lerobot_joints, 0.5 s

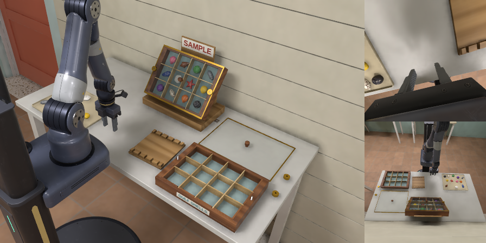R joints -17 37 126 -1 17 17, 315 78 887, 1 -1 -100, 2 -100 1, 50. Torso joints 575. Base. Camera -460 -880 1840, 64 47 -61, 61 -79 3
{"j1.pos": -17.2, "j2.pos": 36.5, "j3.pos": 126.0, "j4.pos": -1.3, "j5.pos": 17.2, "j6.pos": 17.0, "grip.pos": 46, "t1.pos": 574.6, "forward.pos": 0.0, "left.pos": 0.0, "turn_left.pos": 0.0}

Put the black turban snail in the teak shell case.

{"j1.pos": -41.1, "j2.pos": 39.1, "j3.pos": 117.3, "j4.pos": 1.1, "j5.pos": 23.1, "j6.pos": 38.1, "grip.pos": 46, "t1.pos": 574.6, "forward.pos": 0.1, "left.pos": 0.0, "turn_left.pos": 0.0}
